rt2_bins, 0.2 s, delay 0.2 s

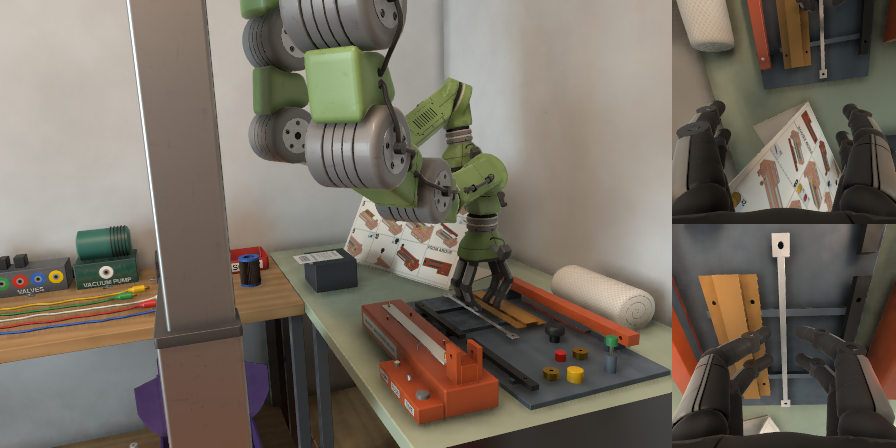R 439 123 53, 0 0 -100, -100 -4 0, 26, tips 18 -21 146, 18 21 146, -18 21 146, -18 -21 147. L 517 318 206, 9 -12 -99, -99 12 -11, 126, tips 18 74 147, 18 -74 147, -18 -74 147, -18 74 147. Base. Camera -116 -852 472, 25 94 -22, 96 -27 -6

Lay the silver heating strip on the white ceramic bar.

0 129 129 123 128 128 128 221 128 130 128 128 126 128 128 126 128 128 130 128 128 128 128 128 128 128 0 128 128 128 128 128 128 128 128 128 128 128 128 128 128 128
